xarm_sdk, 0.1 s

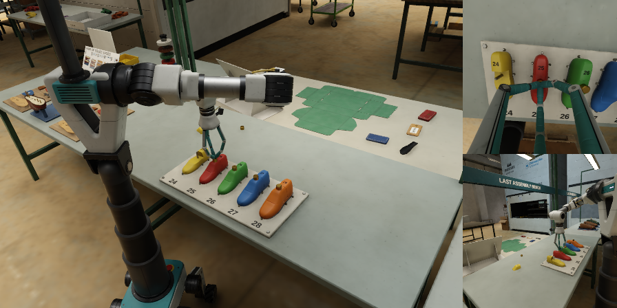R 268 -305 97, 0 0 -100, -82 -58 0, 0, tips 0 -4 200, 5 4 200, -5 4 200. Base. Camera -930 -677 954, 80 20 -57, 18 -98 -10
arm.set_servo_cartesian([268.3, -304.8, 97.4, 179.9, -0.2, -54.6])
arm.set_gripper_position(0)
arm.move_thumb(0.0, -3.7, 199.9)
arm.move_index(5.3, 4.2, 199.9)
arm.move_middle(-5.3, 4.0, 199.7)
base.move(0.0, 0.0, 0.0)

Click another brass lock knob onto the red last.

arm.set_servo_cartesian([268.9, -304.9, 102.3, 179.9, -0.2, -55.1])
arm.set_gripper_position(66)
arm.move_thumb(0.0, 13.3, 192.9)
arm.move_index(-14.7, -8.8, 189.9)
arm.move_middle(14.7, -8.0, 189.7)
base.move(0.1, -0.1, 0.0)
